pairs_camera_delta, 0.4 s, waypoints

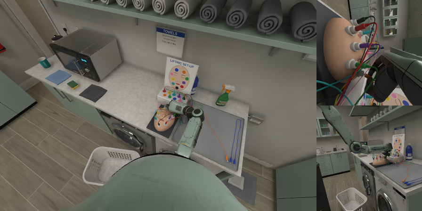R 114 0 1014, -3 -22 98, -96 -26 -8, 0, tips 21 45 128, 25 68 131, 8 54 76, -14 52 67. Base. Camera 912, 0 -61 -80

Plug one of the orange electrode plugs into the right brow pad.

position x=-1 y=+13 z=-9 rotation rx=-0.1 ry=+0.0 rz=+0.0 grip=+1 thumb thumb_x=+4 thumb_y=+20 thumb_z=-11 index index_x=+4 index_y=-20 index_z=-13 middle middle_x=+0 middle_y=+0 middle_z=+1 ring ring_x=+0 ring_y=+0 ring_z=+0 | base forward=+0 left=+0 turn_left=+0.0
